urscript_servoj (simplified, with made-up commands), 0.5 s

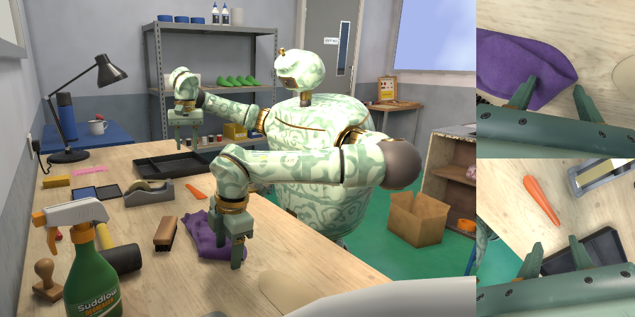R joints 125 39 -83 104 -118 132 -52, 482 -172 1048, 0 0 -100, 95 -32 0, 44. L joints 123 50 -108 94 137 -96 69, 558 268 918, 0 -14 -99, 1 99 -14, 62. Torso joints 205. Base. Camera 827 795 1319, -47 -83 -30, -87 49 0
right: servoj([2.1762, 0.6880, -1.4563, 1.8149, -2.0655, 2.3058, -0.9008])
right: rq_move(154)
left: servoj([2.1407, 0.8808, -1.8881, 1.6343, 2.3853, -1.6752, 1.1985])
left: rq_move(112)
set_torso([0.205])
set_base([0.000, 0.000, 0.0000])

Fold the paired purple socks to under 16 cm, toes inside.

right: servoj([2.1768, 0.6841, -1.4579, 1.8103, -2.0661, 2.3063, -0.9022])
left: servoj([2.1244, 0.8852, -1.8857, 1.6270, 2.3781, -1.6669, 1.1783])
